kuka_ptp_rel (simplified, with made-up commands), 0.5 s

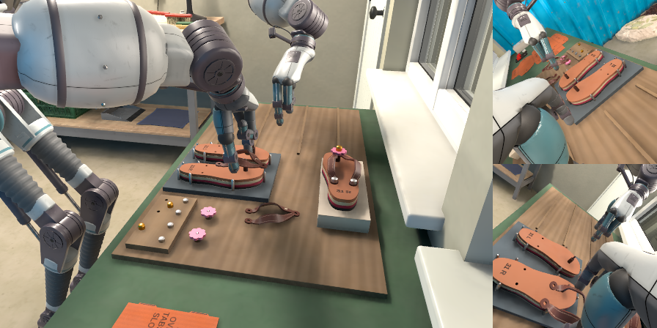R joints 106 60 -87 102 -74 52 128, 704 -224 111, 11 -1 -99, 13 99 0, 37, tips 21 20 153, 22 98 154, 9 56 78. L joints 116 38 -102 86 123 -54 -64, 752 67 101, 1 -1 -100, 13 99 -1, 47, tips 21 -12 154, 21 -104 155, 9 -54 93. Torso joints 413. Base. Camera 880 -910 464, -21 86 -47, 97 23 0

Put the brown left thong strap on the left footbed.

R: PTP_REL {A1 1.14, A2 -5.51, A3 -2.79, A4 7.95, A5 -8.99, A6 -3.45, A7 8.53}
R: GRIP(21.6)
L: GRIP(47.6)
